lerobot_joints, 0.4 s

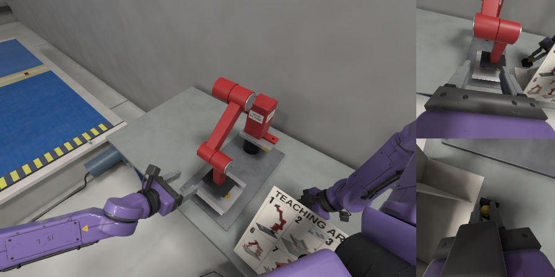R joints 141 46 -41 124 -126 35 -10, 274 -397 66, 26 44 -86, 86 -51 0, 20. L joints 78 48 79 133 -149 -38 -112, 414 -44 231, 44 -75 -49, -86 -51 0, 66. Torso joints 812. Base. Head -18 48. Camera 125 -25 747, 64 -21 -74, -31 -95 0
{"right_j1.pos": 141.1, "right_j2.pos": 46.0, "right_j3.pos": -41.3, "right_j4.pos": 123.5, "right_j5.pos": -126.4, "right_j6.pos": 35.2, "right_j7.pos": -9.7, "right_grip.pos": 22, "left_j1.pos": 77.6, "left_j2.pos": 47.5, "left_j3.pos": 78.6, "left_j4.pos": 132.7, "left_j5.pos": -149.5, "left_j6.pos": -38.4, "left_j7.pos": -111.8, "left_grip.pos": 71, "t1.pos": 812.4, "forward.pos": 0.0, "left.pos": 0.0, "turn_left.pos": 0.0, "pan.pos": -18.0, "tilt.pos": 48.0}

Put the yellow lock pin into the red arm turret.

{"right_j1.pos": 147.4, "right_j2.pos": 34.6, "right_j3.pos": -46.3, "right_j4.pos": 128.5, "right_j5.pos": -129.9, "right_j6.pos": 42.3, "right_j7.pos": -4.5, "right_grip.pos": 0, "left_j1.pos": 77.6, "left_j2.pos": 47.5, "left_j3.pos": 78.6, "left_j4.pos": 132.7, "left_j5.pos": -149.4, "left_j6.pos": -38.4, "left_j7.pos": -111.8, "left_grip.pos": 71, "t1.pos": 812.2, "forward.pos": -0.2, "left.pos": 0.0, "turn_left.pos": 0.0, "pan.pos": -17.9, "tilt.pos": 48.0}
